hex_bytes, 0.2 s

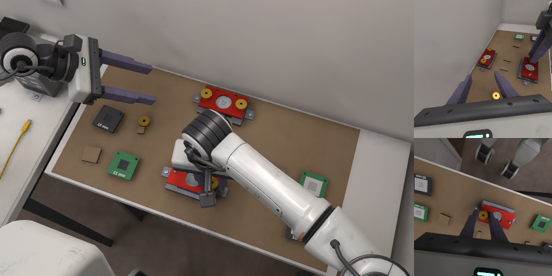R -19 796 227, 0 100 0, -98 0 18, 33. L -158 730 429, 76 64 12, 16 0 -99, 67. Camera 844, -4 92 38, 100 4 0

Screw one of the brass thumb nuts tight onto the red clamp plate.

8018008047FF80030CE6080080080080080080079C
